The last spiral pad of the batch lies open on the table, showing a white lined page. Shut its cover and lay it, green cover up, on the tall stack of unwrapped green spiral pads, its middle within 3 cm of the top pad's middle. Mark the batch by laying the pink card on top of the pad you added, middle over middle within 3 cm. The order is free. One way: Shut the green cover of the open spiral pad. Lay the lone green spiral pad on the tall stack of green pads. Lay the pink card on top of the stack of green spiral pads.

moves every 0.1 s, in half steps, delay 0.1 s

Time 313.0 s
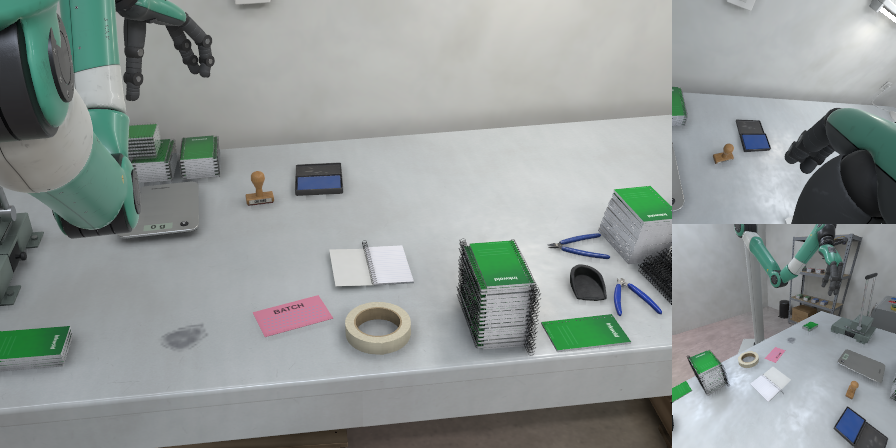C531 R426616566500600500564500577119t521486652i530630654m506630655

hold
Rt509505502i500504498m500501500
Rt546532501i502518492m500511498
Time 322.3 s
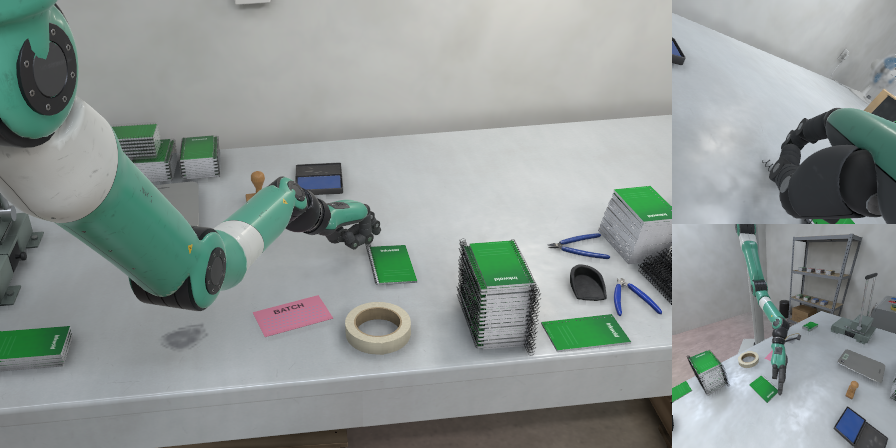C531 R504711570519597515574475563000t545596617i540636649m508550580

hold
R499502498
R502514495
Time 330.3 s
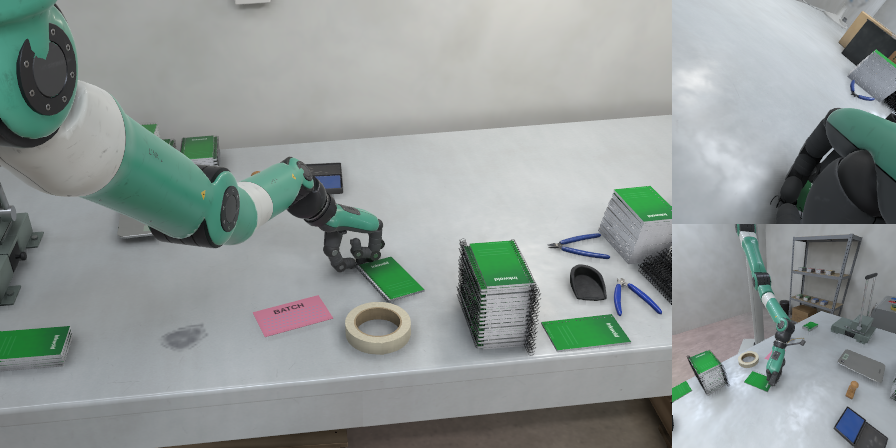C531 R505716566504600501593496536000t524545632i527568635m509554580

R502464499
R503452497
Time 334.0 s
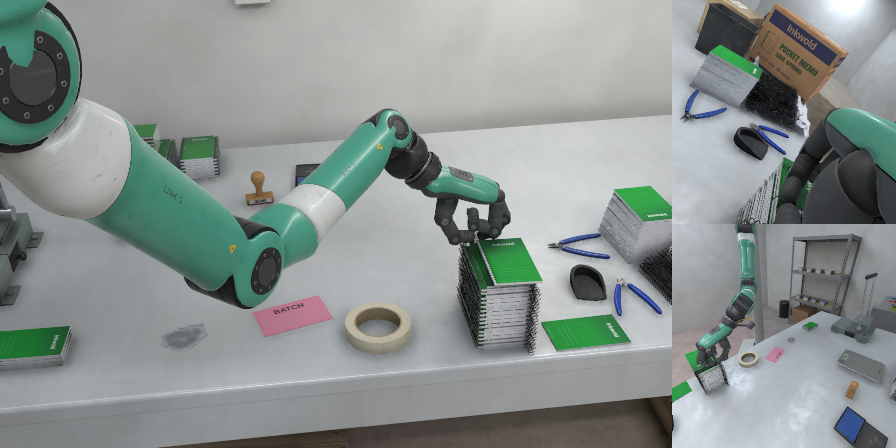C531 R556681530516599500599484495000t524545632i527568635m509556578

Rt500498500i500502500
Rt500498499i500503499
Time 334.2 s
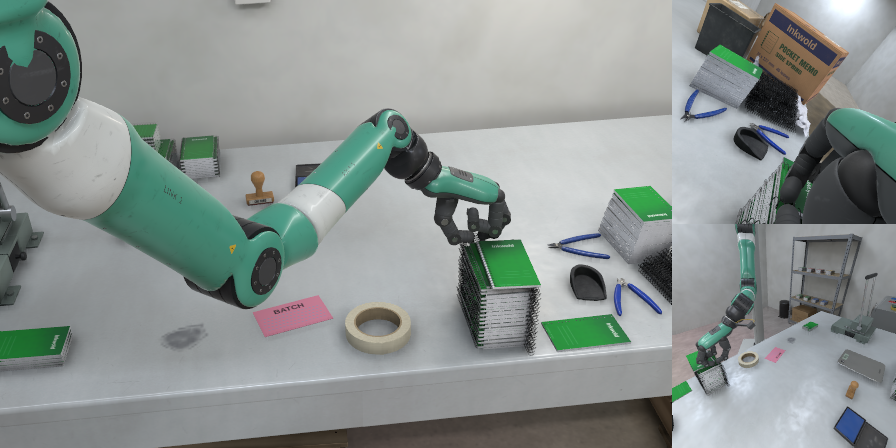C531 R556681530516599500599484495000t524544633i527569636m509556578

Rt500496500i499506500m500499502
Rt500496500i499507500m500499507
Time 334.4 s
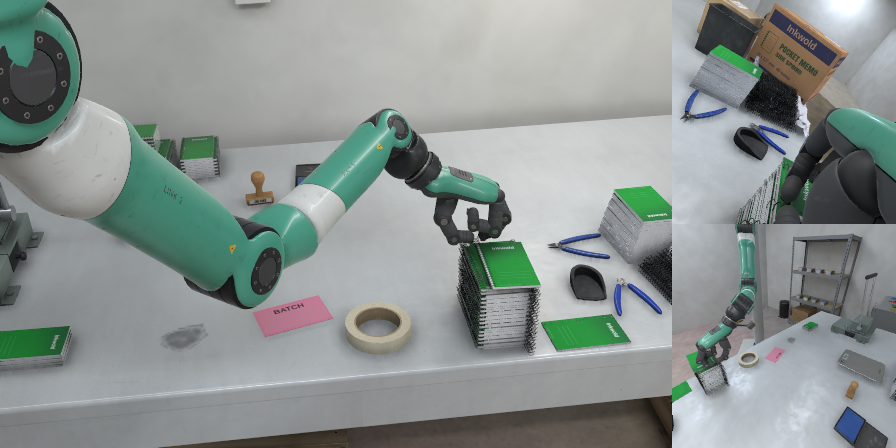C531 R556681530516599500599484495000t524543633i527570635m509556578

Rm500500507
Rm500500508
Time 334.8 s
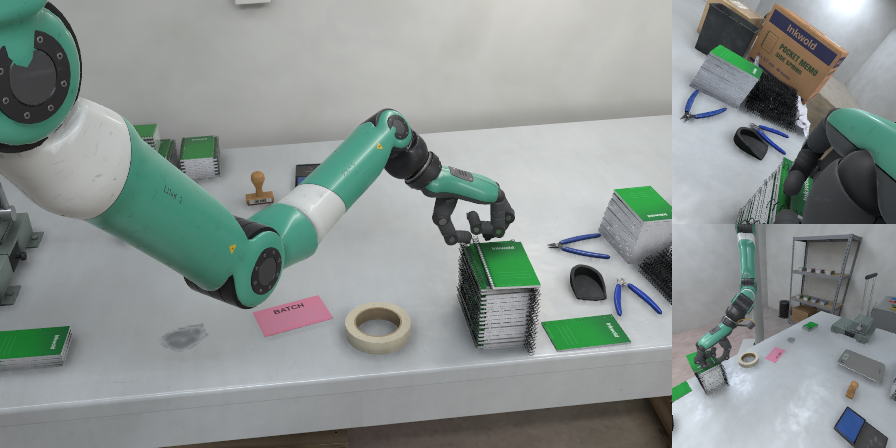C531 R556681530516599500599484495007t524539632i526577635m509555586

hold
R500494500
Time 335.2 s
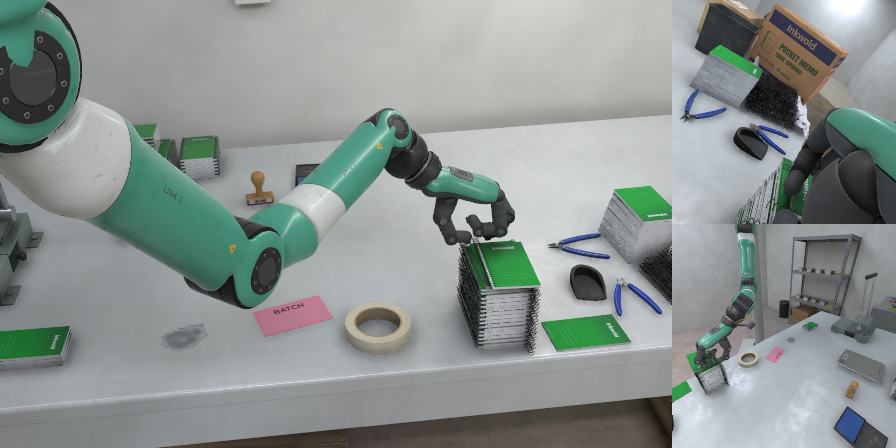C531 R556681530516599500599484495006t524539633i526577635m509554592

R488458499
R484454498
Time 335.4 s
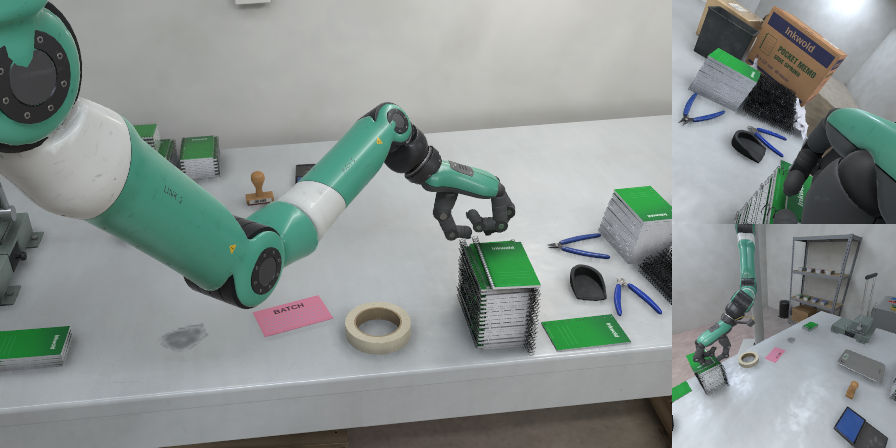C531 R556678530516599500599484495006t524539633i526577635m509554592

R483452501
R487462501
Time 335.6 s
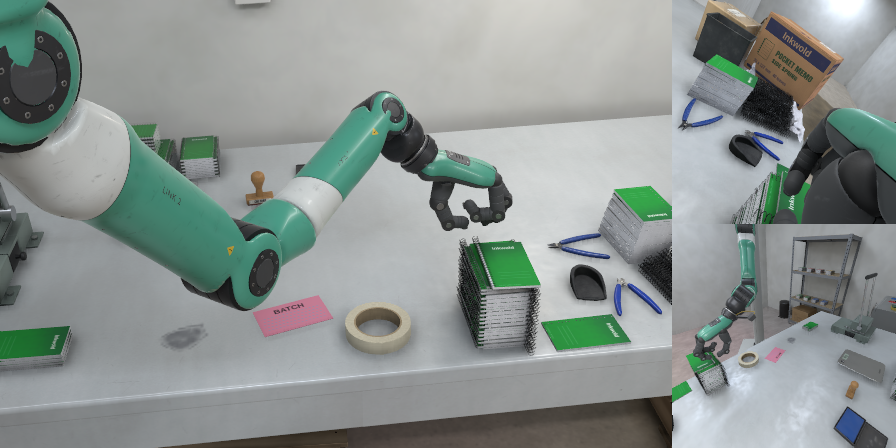C531 R554673530516599500599484495006t524539633i526577635m509554593

R496482500
hold
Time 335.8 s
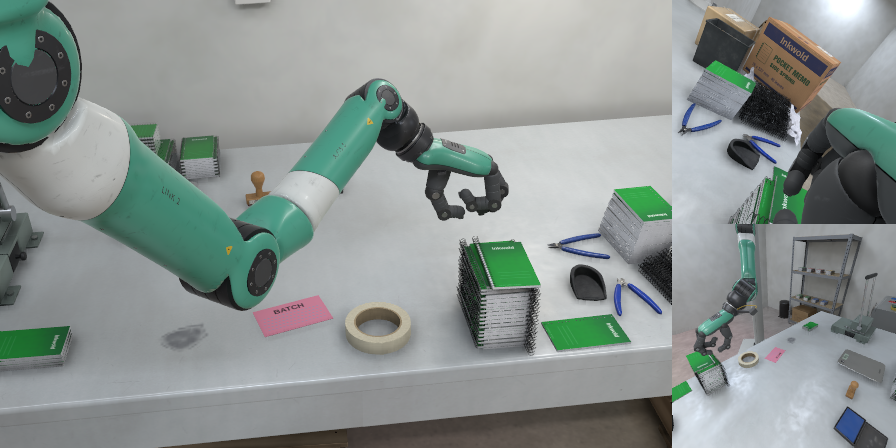C531 R552668530516599500599484495006t524539633i526577635m509554593

hold
hold
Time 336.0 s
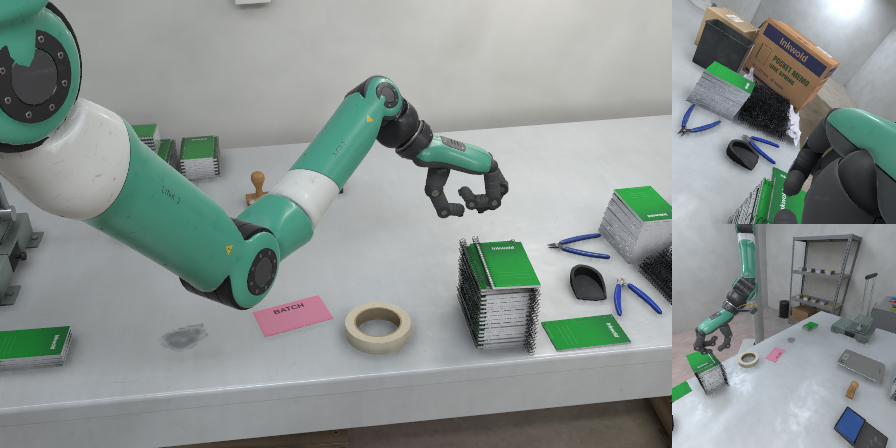C531 R552668530516599500599484495006t524539633i526577635m509554593

hold
Rt500496505i499506507m499500505
Rt500483515i499522517m498506526
Rt499464519i500540518m497533551
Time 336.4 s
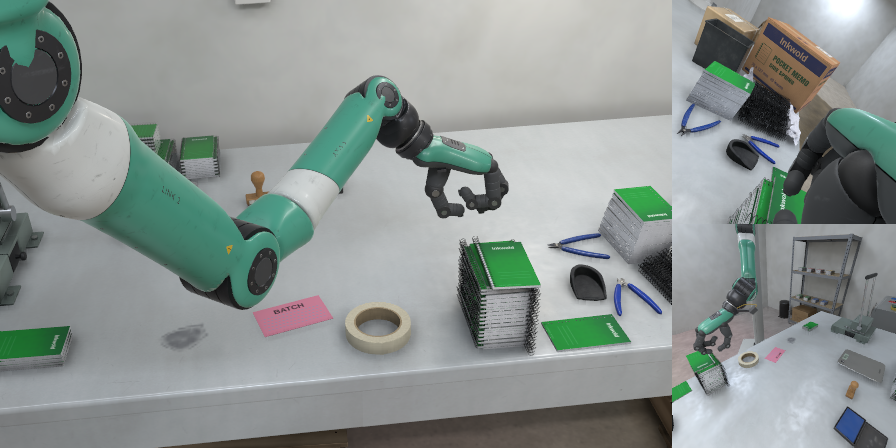C531 R552668530516599500599484495008t524538635i526579638m509554594

Rt499457513i501539509m498563552
Rt498468503i502525500m499560530
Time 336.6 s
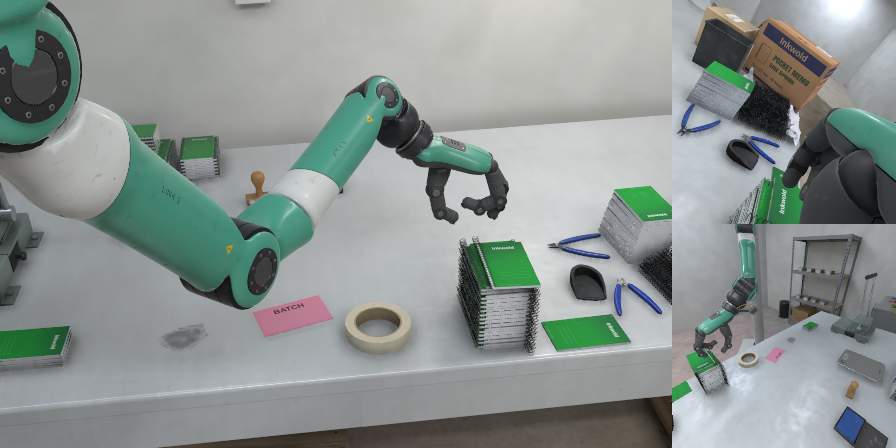C531 R552668530516599500599484495027t525528645i525594650m507556612

Rt498483498i504511498m500542508
Rt498493498m500520500
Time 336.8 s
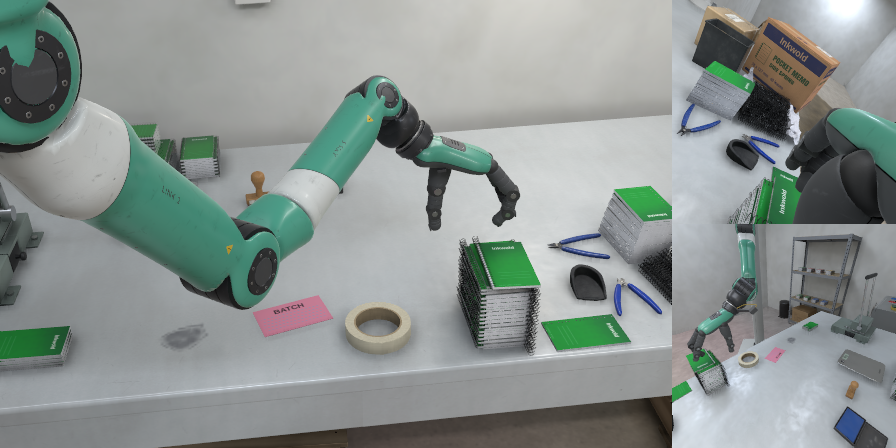C531 R552668530516599500599484495094t523497654i526623655m506600652

hold
Ri501501500
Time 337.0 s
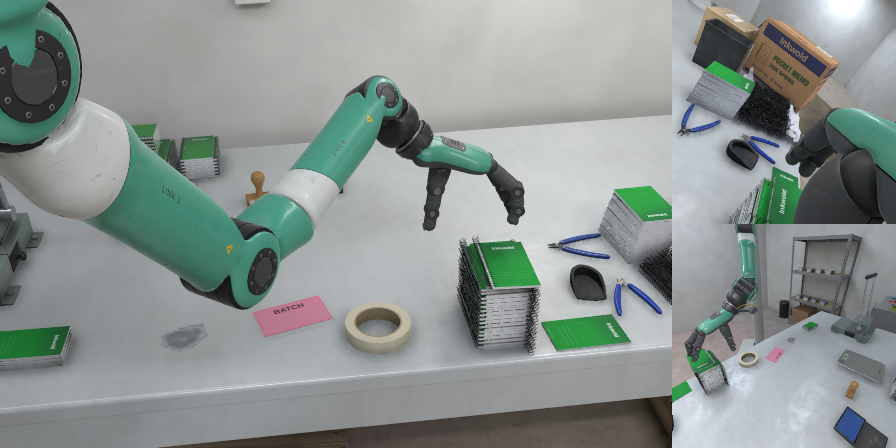C531 R552668530516599500599484495119t522487652i529629654m506627655

R496500500500498500500t500502501i500495501m500497500
R473502499500488500500t500508501i500488501m500491500
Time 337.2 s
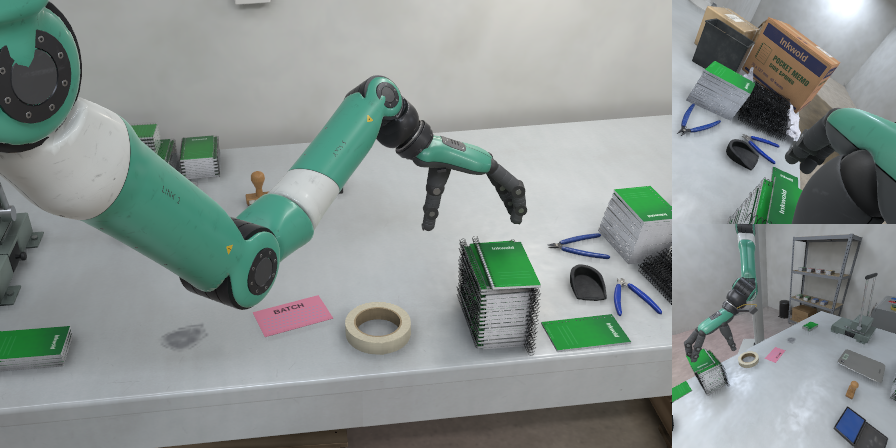C531 R552668530516599500599484495119t521486652i530630654m506630654

R451506498498476501500t500511501i500486500m500488500
R442508497496468502500t500513501i500489500m500488500
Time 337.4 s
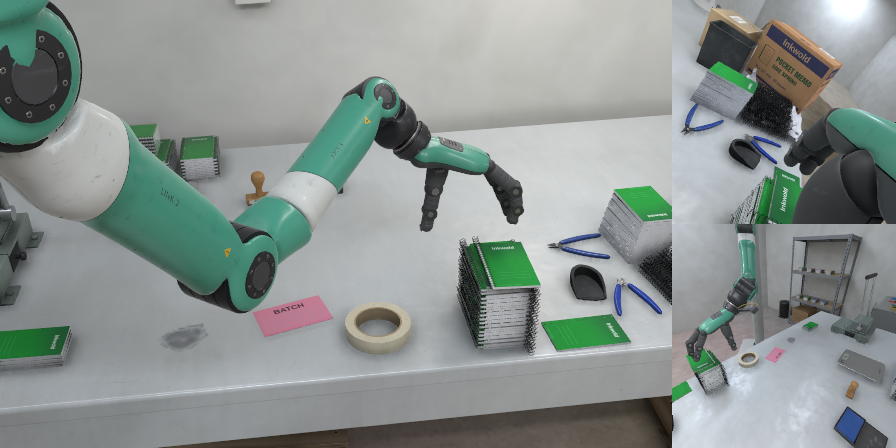C531 R550668530516599501599484498115t521489652i529622655m506626654

R443508499497464503500i500489500m500488500
R445506498497462503500i500494500m500488500
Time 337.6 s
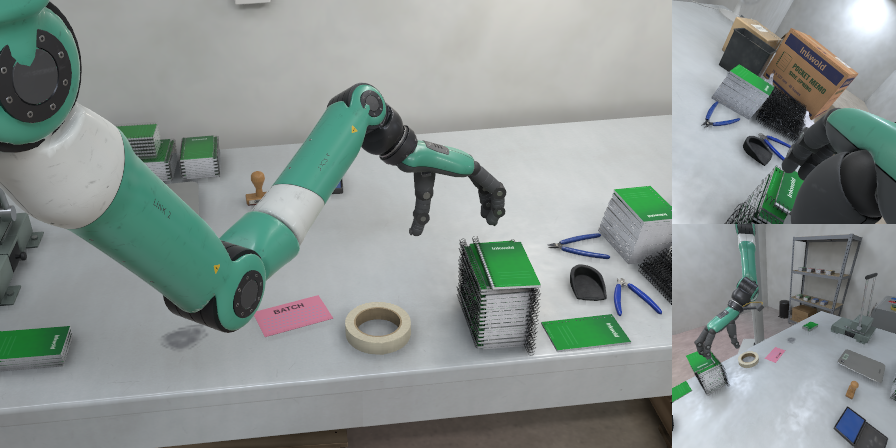C531 R543669530515599501598484511098t521498655i529614654m506617654

R448506497497464503500t500503498i500496500m500495500
R451506498497464503500t500508499i500497500m500495500
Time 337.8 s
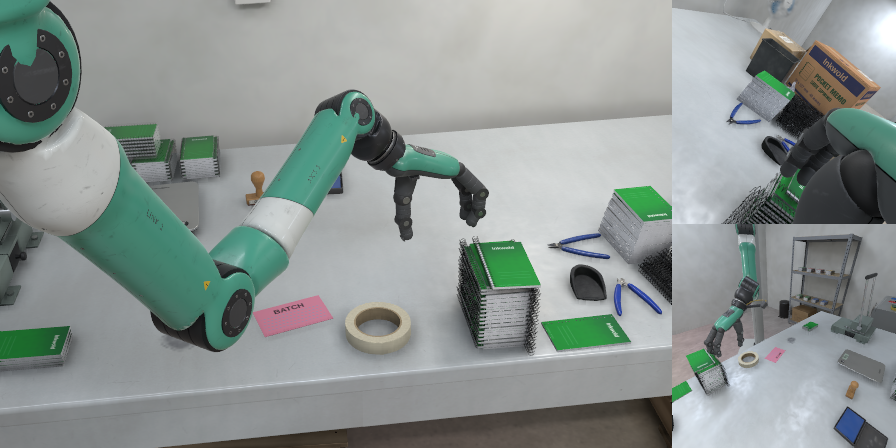C531 R537670530514599502596486525086t521502654i529608655m506609654

R453506499499464503500t500501500m500498500
R455506498499464503500t500509501i500491500m500494500
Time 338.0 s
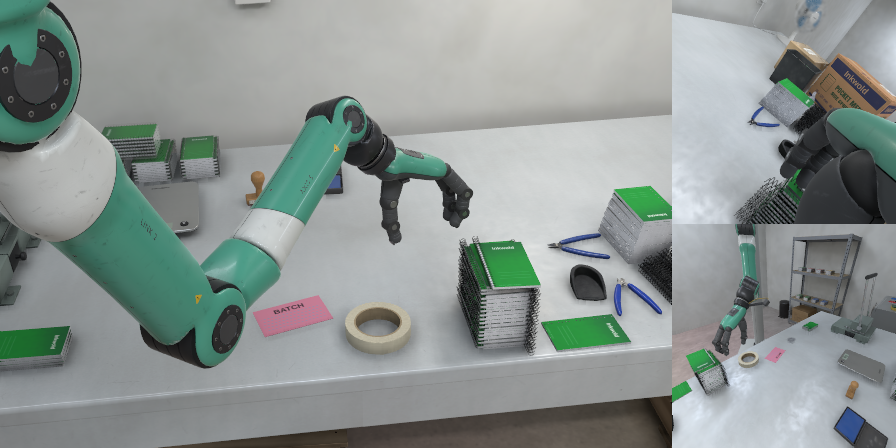C531 R531670530513599503591487538081t521506653i529607655m506607654

R457508497497464503500t500504500i500499500m500499500
R460508498496464502500t500507500i500497500m500498500
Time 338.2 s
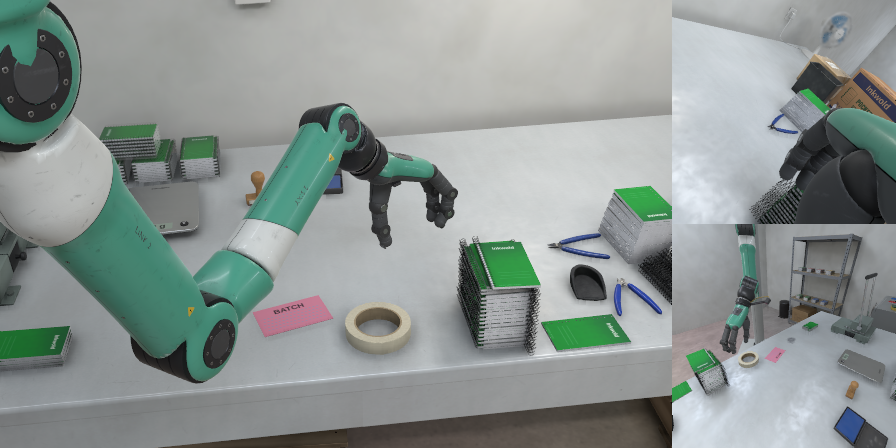C531 R527671530512599504587487548078t521506653i529605655m506605654

R460508498497464503500t500500499i500504500m500502500
R458510499497464503500
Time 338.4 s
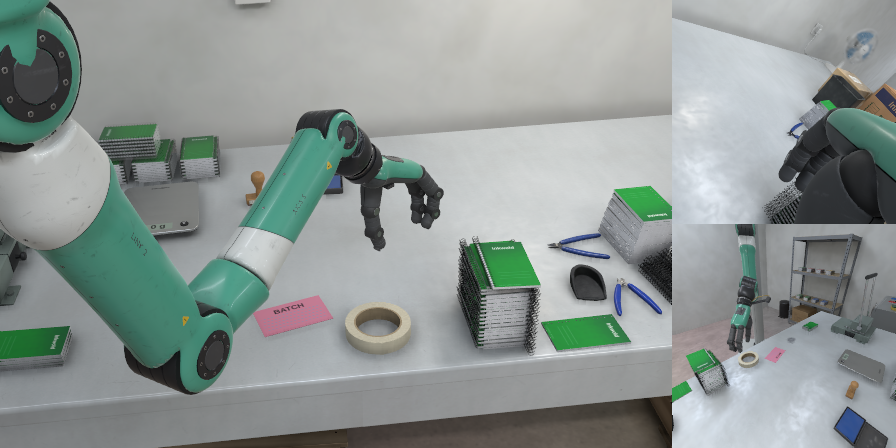C531 R523672529511599504579489560071t521512654i529602655m506603654

R461510500497464503500t500498500
R461514500497464503500
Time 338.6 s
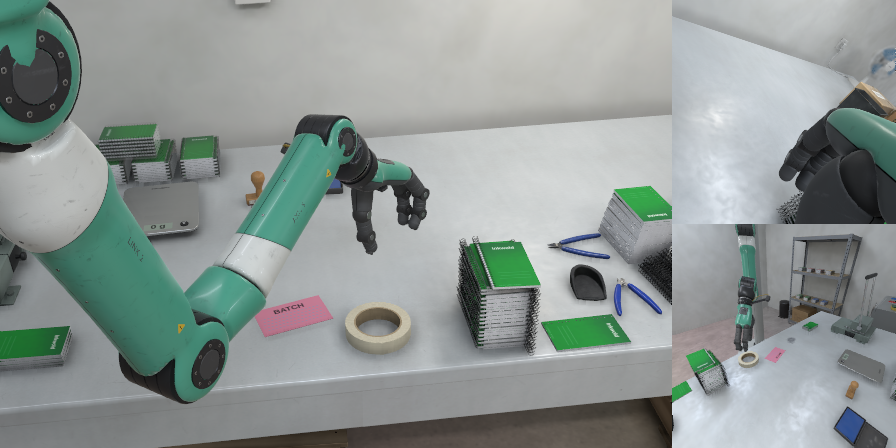C531 R517673529510599504568490573072t521512653i529604655m506604654

R462514499497464503500
R462516497497464503500
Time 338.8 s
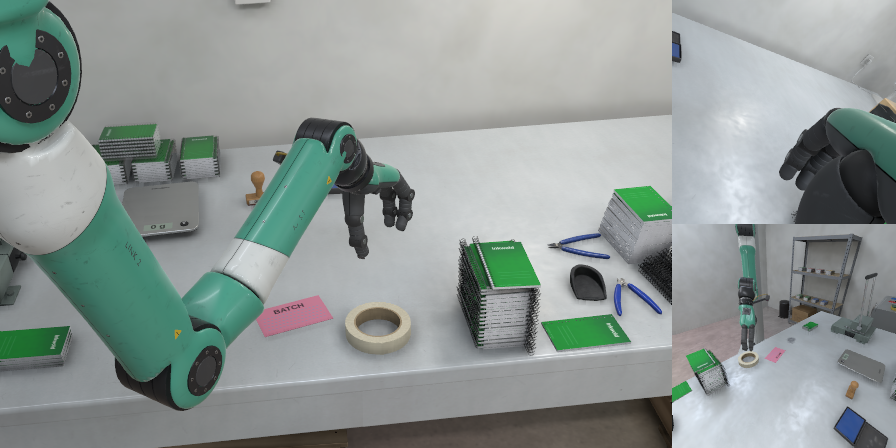C531 R512674529508600504557492582074t521511653i529605655m506605654

R462518497497464503500
R462518499497464503500
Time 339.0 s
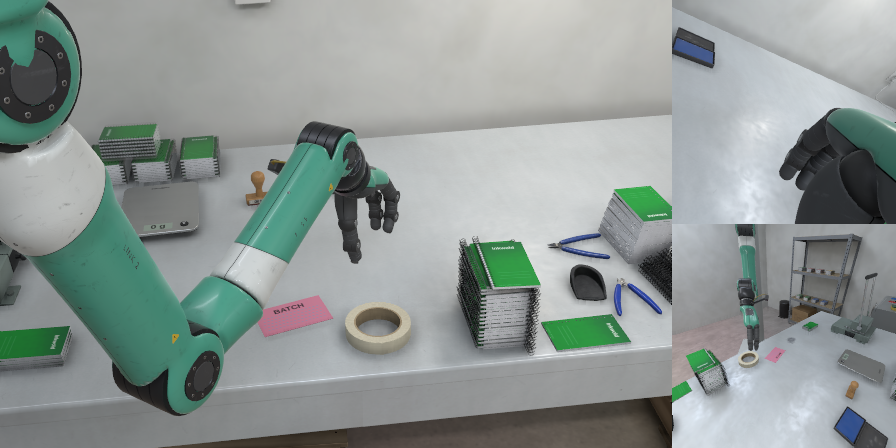C531 R508676529507600504545493589074t521511653i529605655m506605654

R461518500497464503500
R461522500497464503500
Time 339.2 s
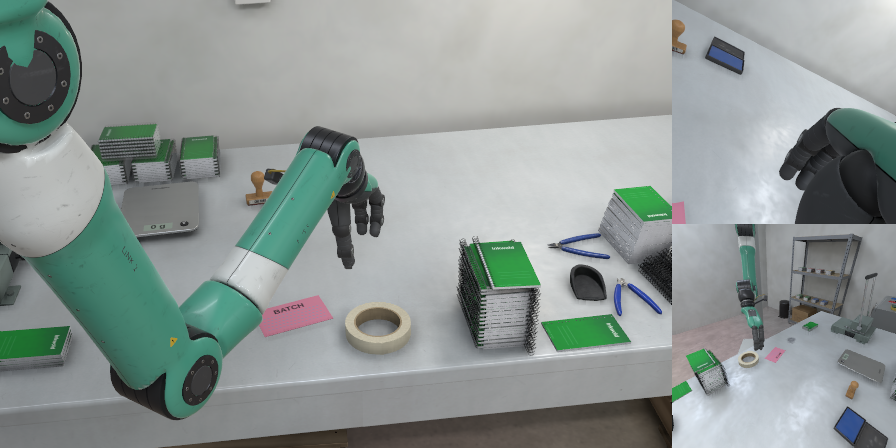C531 R504678529506600504532494595074t521511653i529605655m506605654

R462524499497464503500
R462524499497464503500
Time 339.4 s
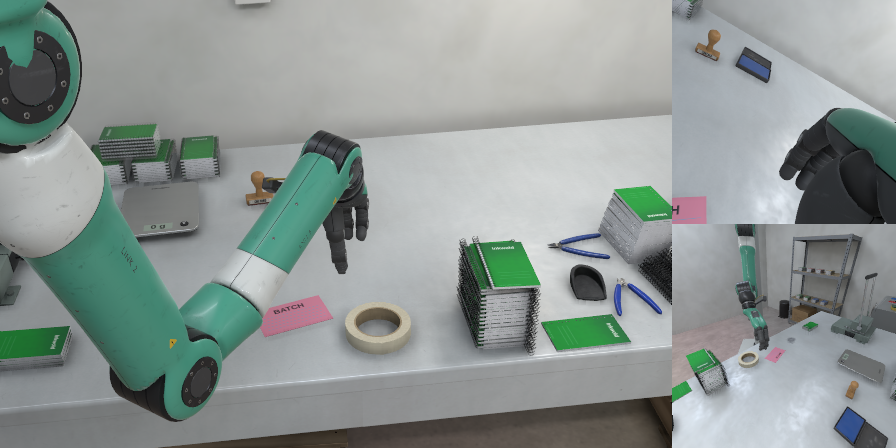C531 R499681529504600504519496598074t521511653i529605655m506605654

R461528500497464503500
R461532500497464503500
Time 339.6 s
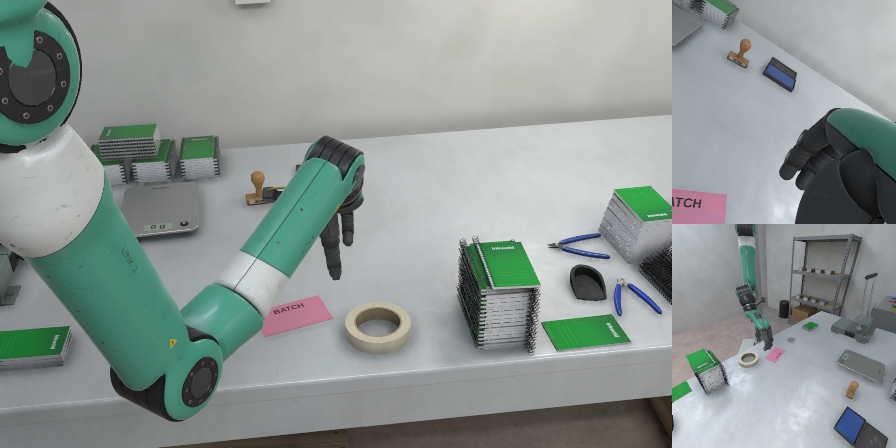C531 R495683529503600503505497600074t521511653i529605655m506605654

R458534499497464503500
R456540500497464503500
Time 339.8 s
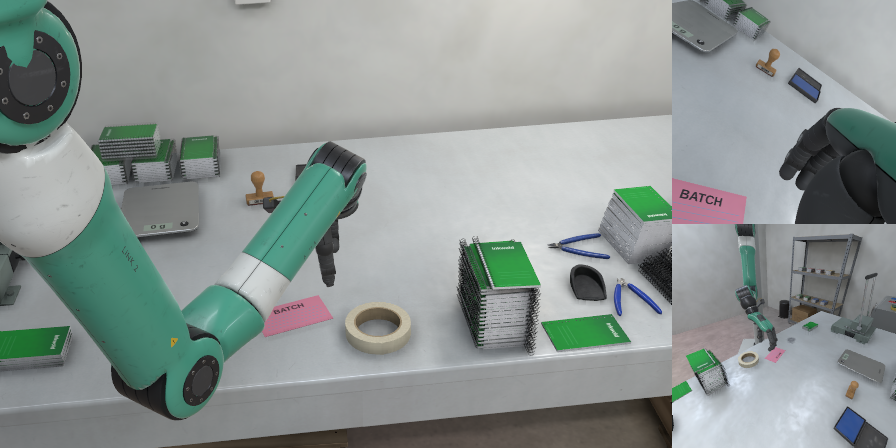C531 R490687529502600502491498600074t521511653i529605655m506605654

R455546498496466502500
R455548498496474502500
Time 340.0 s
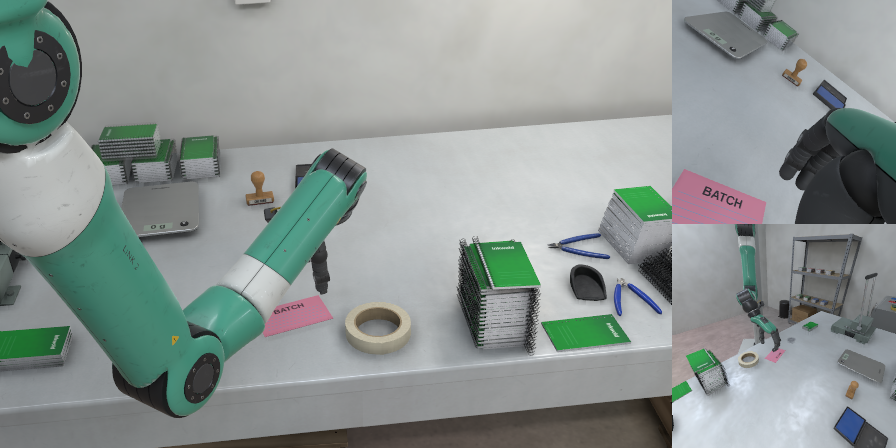C531 R485691529501600501477499597074t521511653i529605655m506605654

R458548499499486503500
R467540499
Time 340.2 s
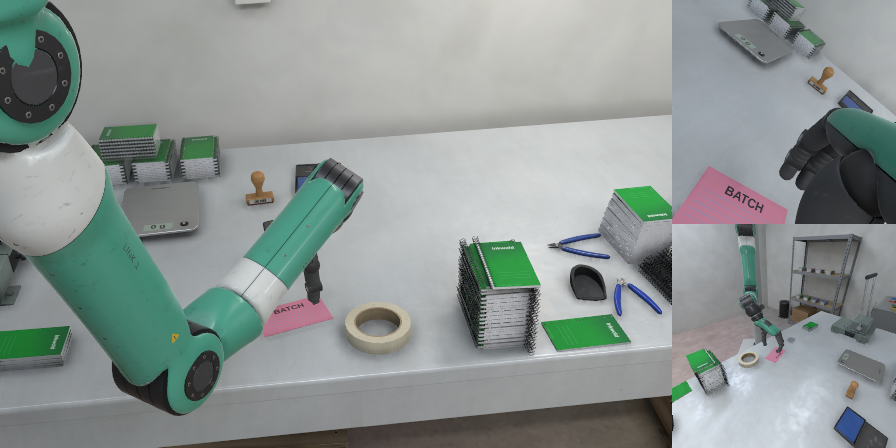C531 R482695529501600500468500595074t521511653i529605655m506605654

R475528498
R488514499
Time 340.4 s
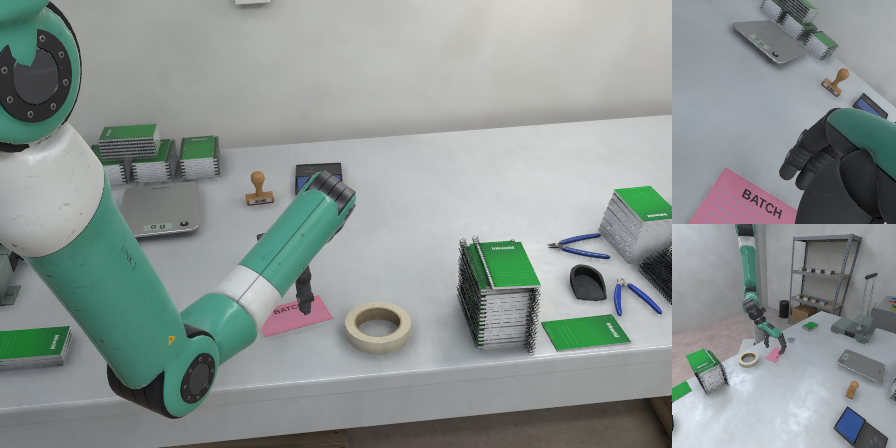C531 R476702528500600500464500593074t521511653i529605655m506605654

hold
hold
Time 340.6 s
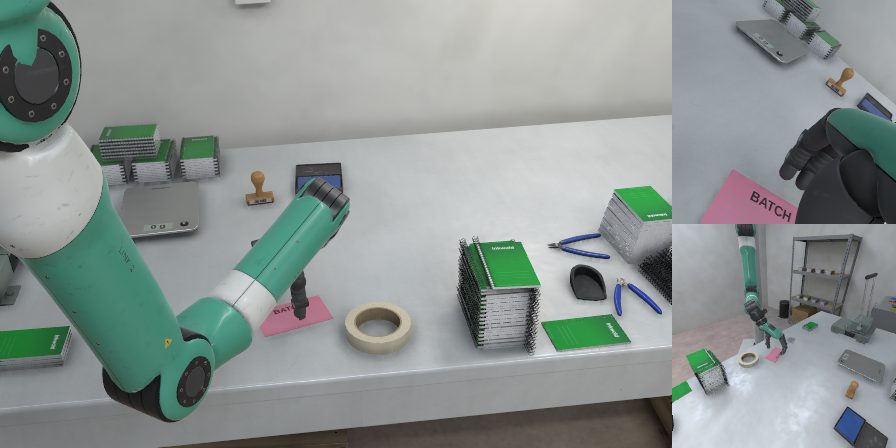C531 R475703528500600500465500594074t521511653i529605655m506605654

R500510500
R498522501
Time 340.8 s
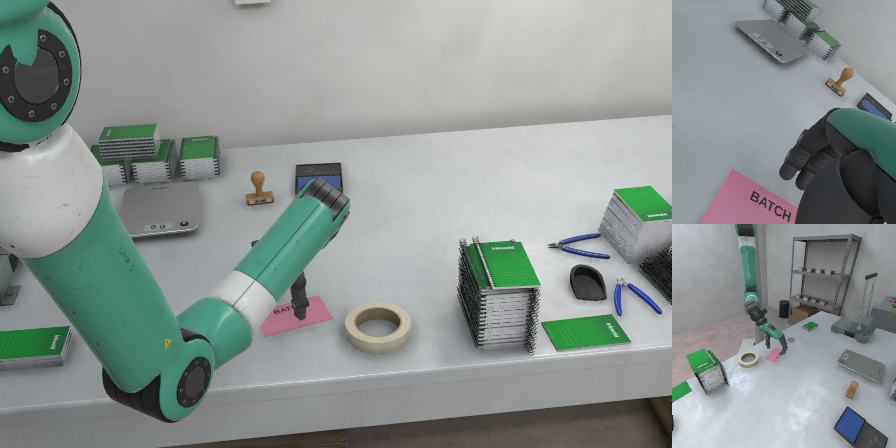C531 R475703528500600500465500594074t521511653i529605655m506605654

R498528501
R498526501
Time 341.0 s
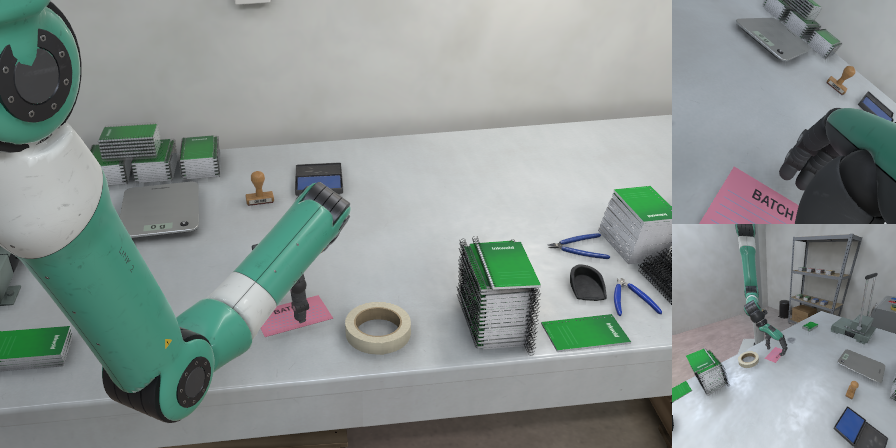C531 R475706528500600500465500594074t521511653i529605655m506605654

R500520500
R500514500
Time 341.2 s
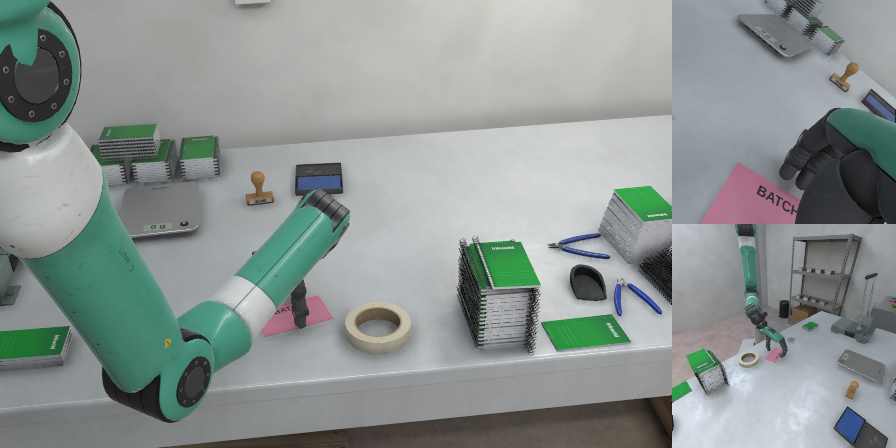C531 R475709528499600500465500594074t521511653i529605655m506605654

hold
hold
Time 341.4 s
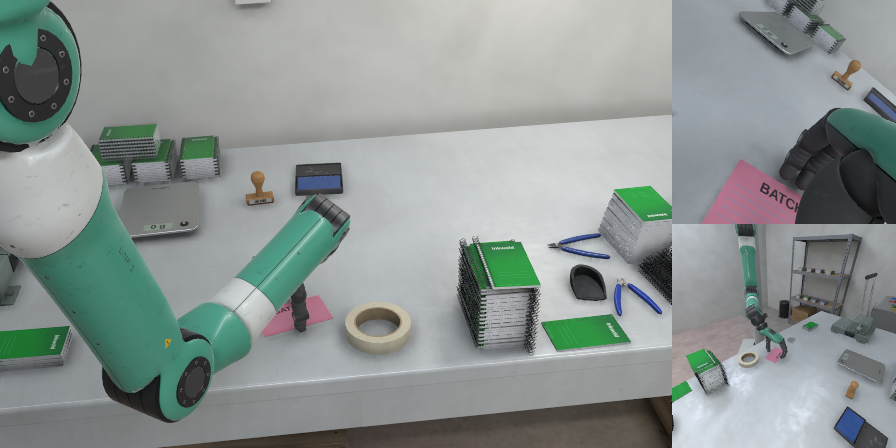C531 R475710528500600500465500594074t521511653i529605655m506605654

hold
Rt500505500i500495500m500494500
Rt500511500i500489500m500489500
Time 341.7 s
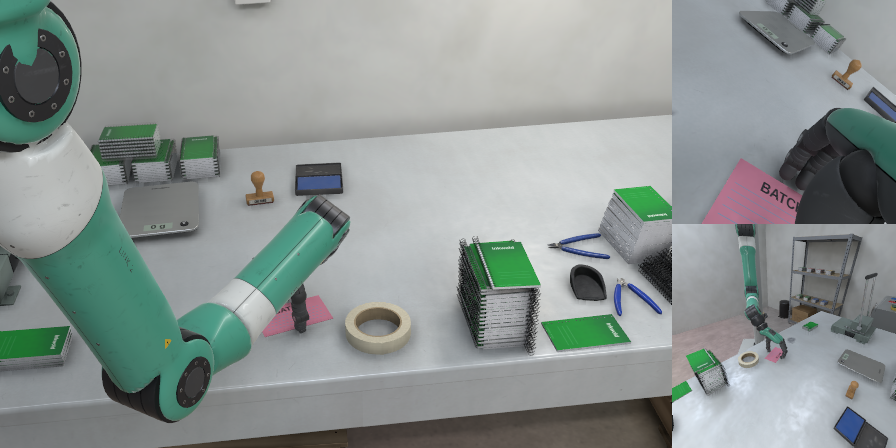C531 R475711529500600500465500594073t521511653i529605655m506605654

Rt500512500i500488500m500488500
Rt500511500i500488500m500488500
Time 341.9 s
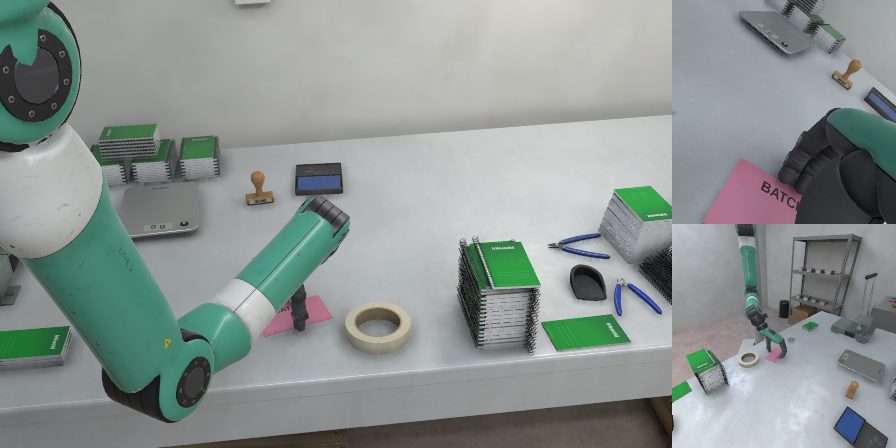C531 R475711528500600500465500594059t521518653i529597655m506597655

R500502500t500509500i500489500m500489500
Rt500501499i500500499m500499499
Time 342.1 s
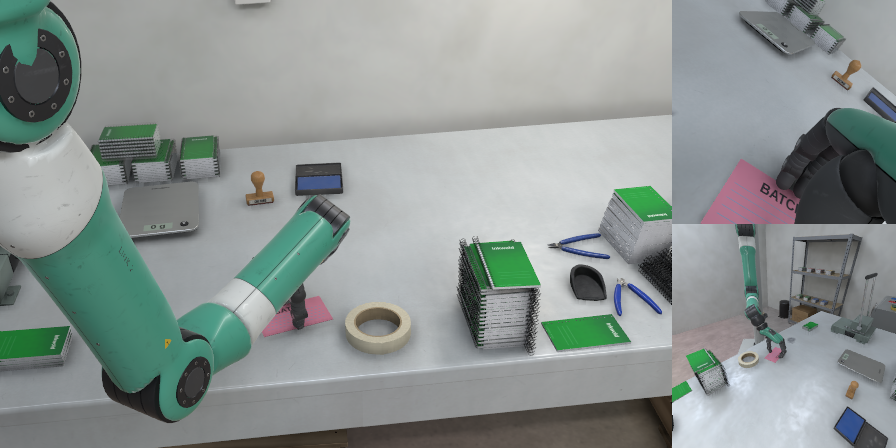C531 R475710529500600500465500594052t521520654i529591655m506593655

R499502498499500498500t500505499i500499499m500500499
Rt500509499i500498499m500499499
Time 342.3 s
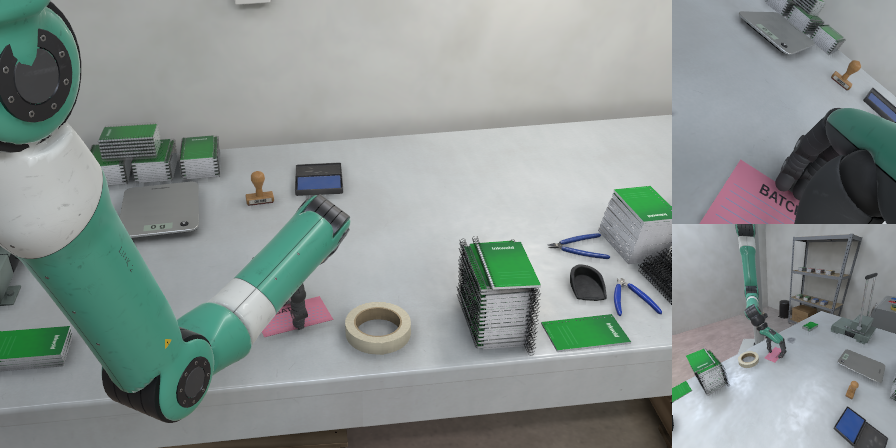C531 R475710529500600500465500594052t522520654i529590655m506593655

R500502500t500508499m500498499
hold
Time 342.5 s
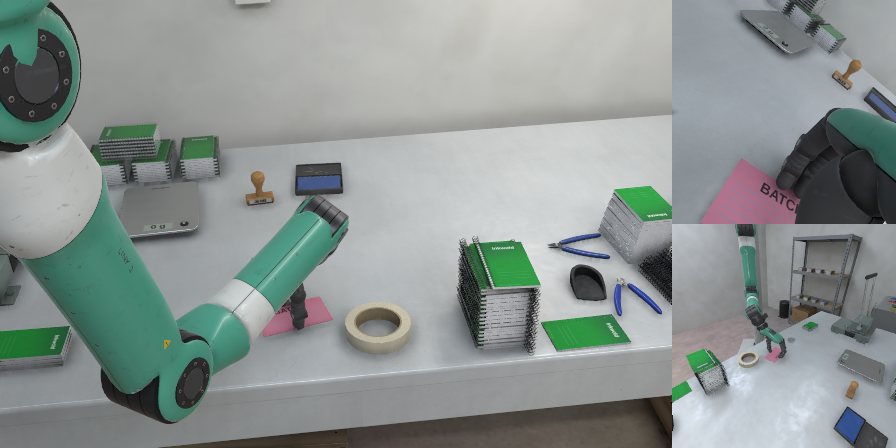C531 R475711528500600500465500594052t522520653i529591654m506594655

hold
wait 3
R500492500
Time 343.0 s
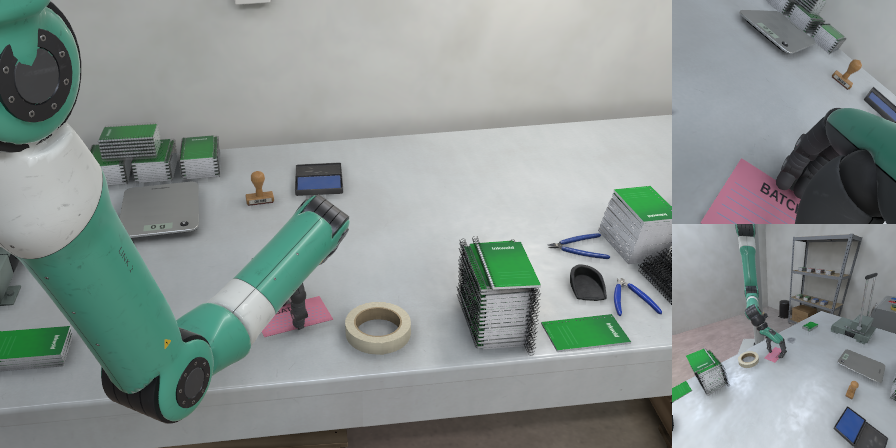C531 R475711528500600500465500594052t521520653i529591654m506594654

R502482499
R516466497500504500500
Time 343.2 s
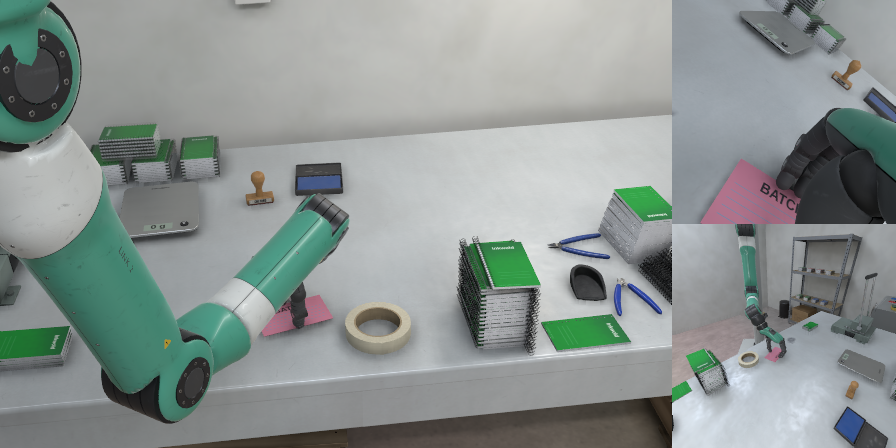C531 R475710528500600500465500594052t521521653i529591654m506594654

R533452496500510500500
R546438495500522500500
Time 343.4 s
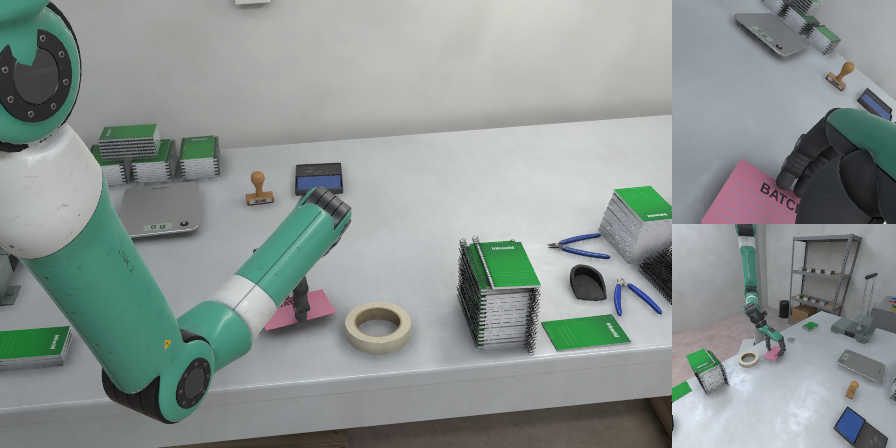C531 R477705528500600500467500594052t521521653i529591654m506594654

R552430494500532500500
R550432493500536500500
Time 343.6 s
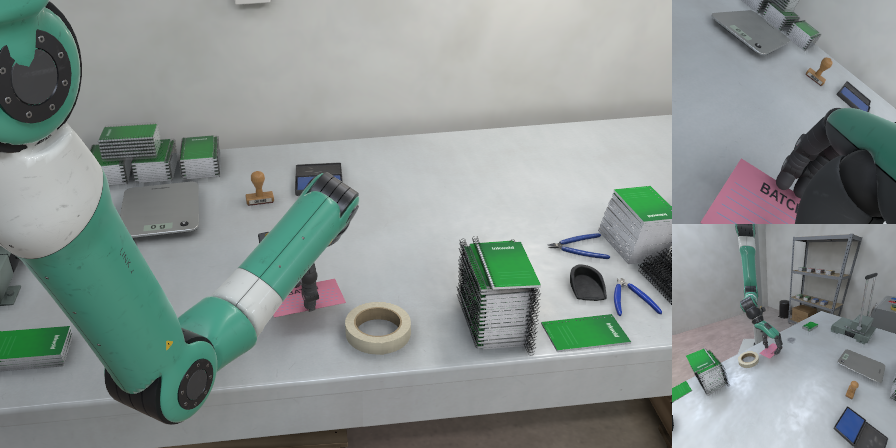C531 R481700528500600500473500596052t521521653i529591654m506594654

R545438493500538500500
R543442494500538500500
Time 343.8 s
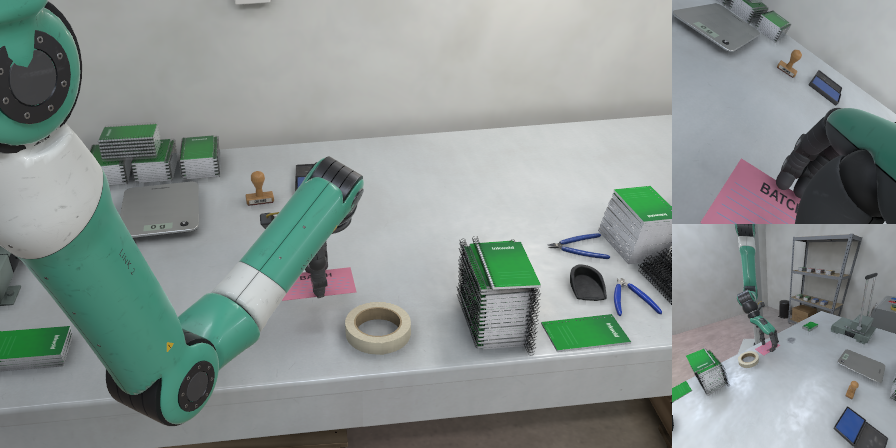C531 R488690527500600500490500600052t521521653i529591654m506594654

R545446493499536498500
R546452495499536498500
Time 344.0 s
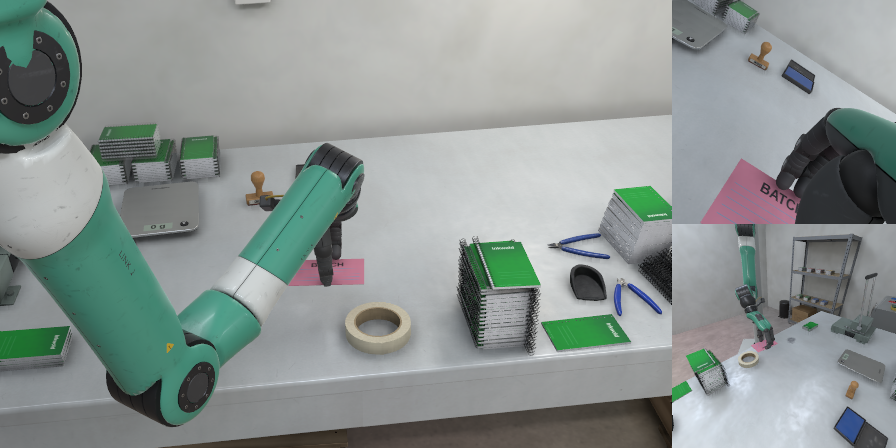C531 R493684526500600501505499600052t521521653i529591654m506594654

R545456493498538501500
R548460494500538500500
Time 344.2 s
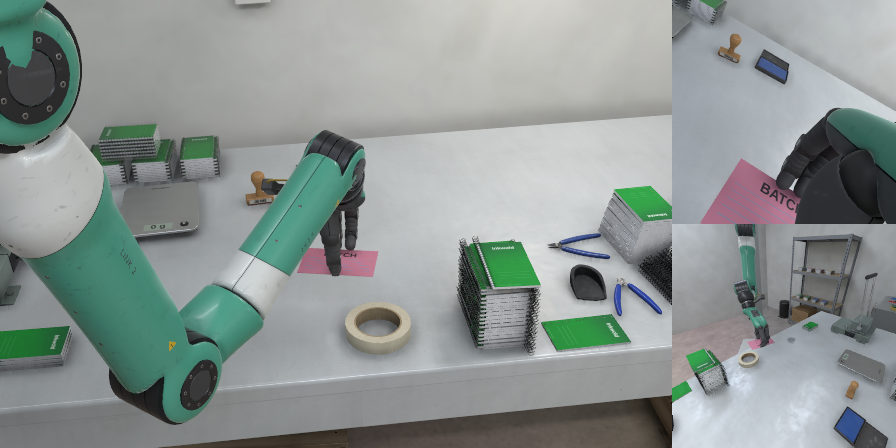C531 R498679525500600500519500598052t521521653i529591654m506594654

R548462494499536498500
R550466493499536498500
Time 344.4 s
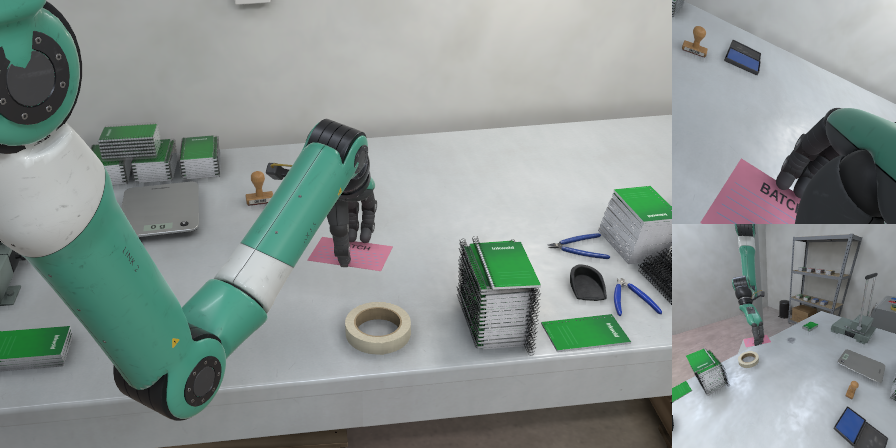C531 R503675524500600500533500594052t521521653i529591654m506594654

R551470492499536498500
R551474492500536500500
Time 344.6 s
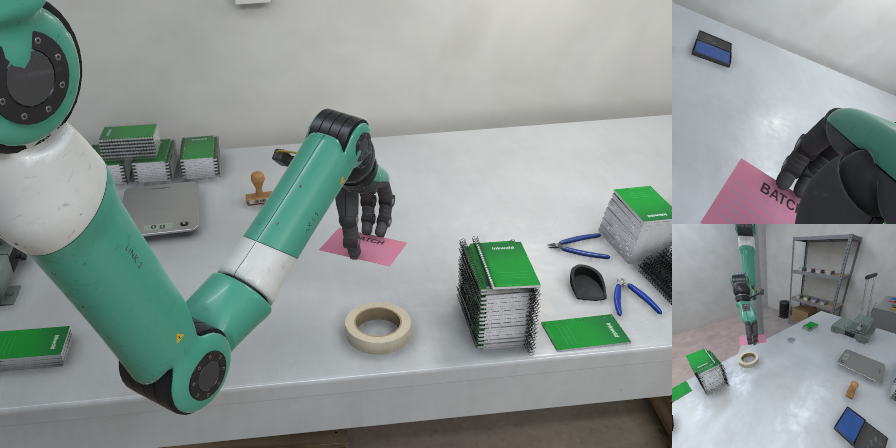C531 R509671523500600500546500589052t521521653i529591654m506594654

R554476493500538500500
R556480493499538498500
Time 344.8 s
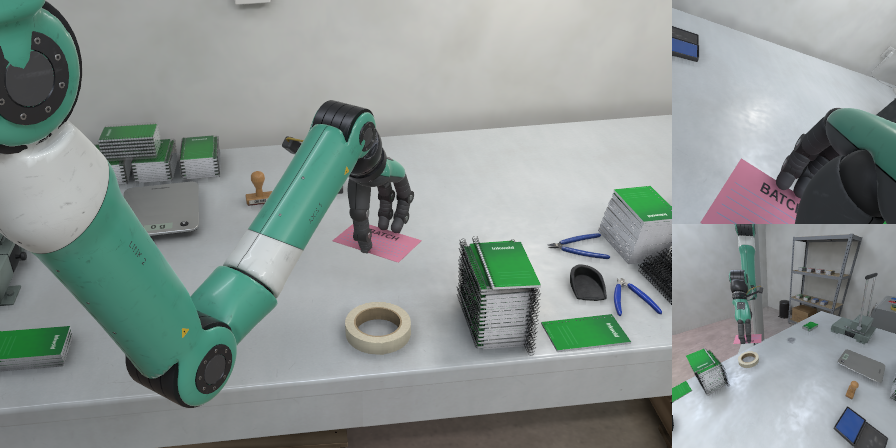C531 R515668523499600500558500581052t521521653i529591654m506594654

R558482492499536498500
R559488491499536498500
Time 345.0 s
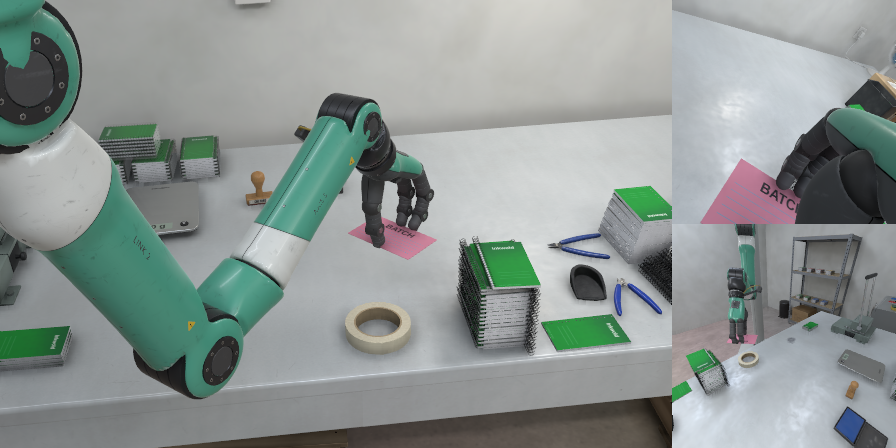C531 R521666522500600500570500572052t521521653i529591654m506594654

R560490493499536498500
R560494493499536498500
